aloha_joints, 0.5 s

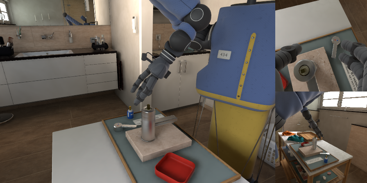R joints 132 20 -124 139 -83 -3 -28, 609 -209 965, 43 -42 -80, -69 -73 1, 81, tips 0 -53 176, 15 51 178, -15 51 178. Torso joints 565. Camera 1077 259 1231, -66 -66 -35, -70 71 -1
[2.299, 0.341, -2.167, 2.432, -1.454, -0.048, -0.481, 0.53, 0.000, -0.053, 0.176, 0.015, 0.051, 0.178, -0.015, 0.051, 0.178, 0.565]

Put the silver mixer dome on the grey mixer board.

[2.337, 0.158, -2.169, 2.418, -1.399, -0.010, -0.368, 0.54, 0.000, -0.053, 0.176, 0.015, 0.051, 0.178, -0.015, 0.052, 0.178, 0.566]
